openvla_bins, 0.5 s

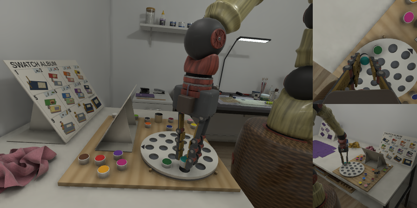R 76 133 384, -8 96 28, -72 -25 65, 26. Base. Camera 299, 8 -96 -28

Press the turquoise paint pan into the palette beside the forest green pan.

129 142 131 128 128 128 33 128 128 128
